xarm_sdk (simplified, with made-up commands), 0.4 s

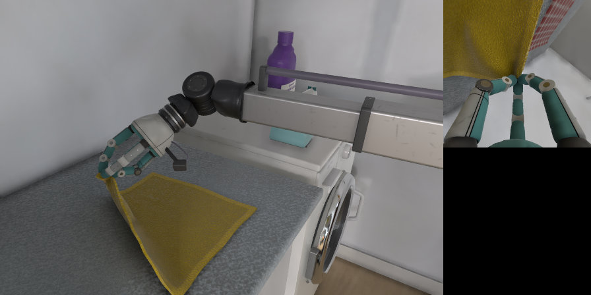R 968 242 953, 41 74 -54, 16 52 84, 2, tips 0 -9 145, 9 5 147, -5 5 147. Camera 469 631 1303, 47 -77 -44, -85 -53 3
arm.set_servo_cartesian([967.5, 242.2, 953.3, 122.8, 5.5, 154.6])
arm.set_gripper_position(10)
arm.move_thumb(0.0, -9.1, 145.2)
arm.move_index(8.9, 4.6, 146.7)
arm.move_middle(-5.2, 5.2, 147.4)

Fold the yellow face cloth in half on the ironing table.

arm.set_servo_cartesian([978.6, 212.2, 952.5, 123.1, -8.9, 162.5])
arm.set_gripper_position(244)
arm.move_thumb(0.0, 18.7, 125.4)
arm.move_index(-27.6, -15.8, 111.3)
arm.move_middle(30.8, -17.7, 109.3)
